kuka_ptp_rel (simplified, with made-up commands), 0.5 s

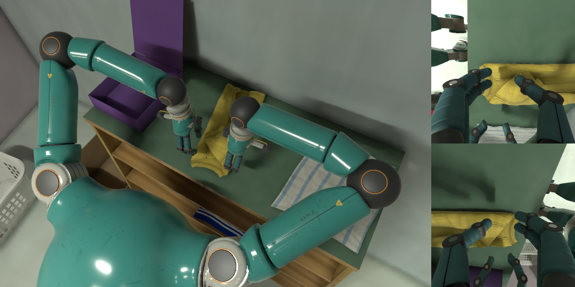R joints 145 75 -88 128 116 -78 -102, 395 -110 930, 5 12 -99, -100 -7 -6, 39, tips 0 -28 145, 12 27 147, -12 27 147. L joints 153 59 -97 122 -65 69 93, 399 32 917, 7 -10 -99, 99 7 7, 38, tips 0 28 146, 12 -27 147, -12 -27 147. Torso joints 323. Base. Camera -59 -319 1758, 47 29 -83, 44 -90 -6

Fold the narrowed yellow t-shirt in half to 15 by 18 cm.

R: PTP_REL {A1 0.93, A2 -5.78, A3 -0.65, A4 4.30, A5 -3.61, A6 3.36, A7 9.72}
R: GRIP(39.1)
L: PTP_REL {A1 -0.66, A2 -1.45, A3 3.83, A4 5.45, A5 -2.68, A6 0.02, A7 8.51}
L: GRIP(39.5)
